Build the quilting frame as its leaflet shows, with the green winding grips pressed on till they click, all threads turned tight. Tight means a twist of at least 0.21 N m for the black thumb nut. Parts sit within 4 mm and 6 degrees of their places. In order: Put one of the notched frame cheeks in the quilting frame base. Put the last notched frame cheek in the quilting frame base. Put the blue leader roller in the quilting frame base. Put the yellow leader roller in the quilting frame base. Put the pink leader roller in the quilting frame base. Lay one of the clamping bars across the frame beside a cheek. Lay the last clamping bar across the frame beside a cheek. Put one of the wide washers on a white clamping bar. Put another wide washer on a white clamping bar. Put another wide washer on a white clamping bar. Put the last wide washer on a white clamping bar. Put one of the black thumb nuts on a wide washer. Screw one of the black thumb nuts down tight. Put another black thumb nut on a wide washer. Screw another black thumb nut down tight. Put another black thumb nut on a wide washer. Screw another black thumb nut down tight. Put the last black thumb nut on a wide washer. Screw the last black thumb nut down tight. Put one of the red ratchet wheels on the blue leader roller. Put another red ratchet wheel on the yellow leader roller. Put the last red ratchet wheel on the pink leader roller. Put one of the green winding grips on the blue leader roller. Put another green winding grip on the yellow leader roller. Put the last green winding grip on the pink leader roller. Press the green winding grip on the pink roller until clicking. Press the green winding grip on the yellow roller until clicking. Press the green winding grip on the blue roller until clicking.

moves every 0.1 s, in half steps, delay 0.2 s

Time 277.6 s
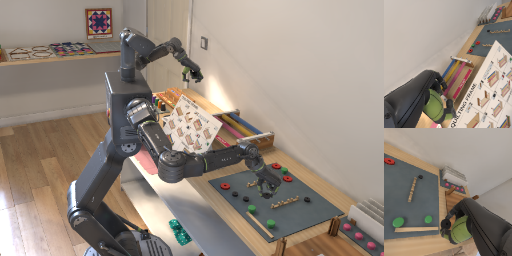C526 R585716558500600500600500500012t516528624i515564625m507545563r490543556l478541551e491669525 L509670740501600500400501497016t517474607i517431608m506456574r490460566l478461560e431658780

Rt499512497
hold
R495498502
hold
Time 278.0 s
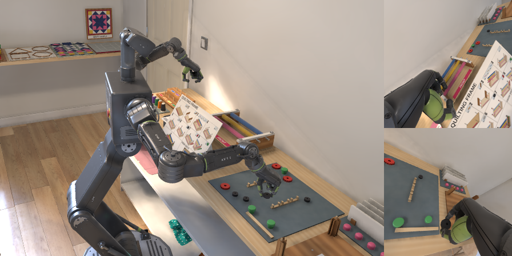C526 R585716558500600500600500500012t515528624i515564625m507545563r490543556l478541551e491669525 L509670740501600500400501497016t517474607i517431608m506456574r490460566l478461560e431658780

R497498501
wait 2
B500500502
B500499507
B499498516
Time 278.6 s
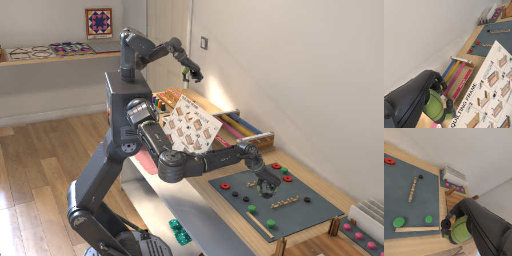C526 R585716558500600500600500500012t515528624i515564625m507545563r490543556l478541551e491669525 L509670740501600500400501497016t517474607i517431608m506456574r490460566l478461560e431658780

B498496525
B498495533
B498494540
B497493547
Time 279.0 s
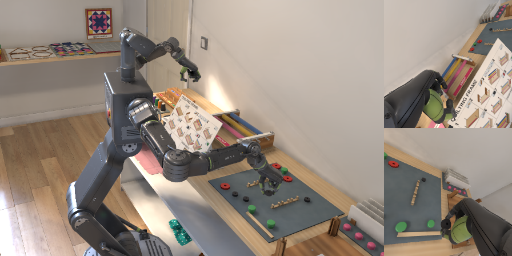C526 R589716566500600500600500506012t515528624i515564625m507545563r490543556l478541551e499669528 L503670743501600500400501491016t517474607i517431608m506456574r490460566l478461560e421658778

B497492554
B497492560
B497491566
B496490571
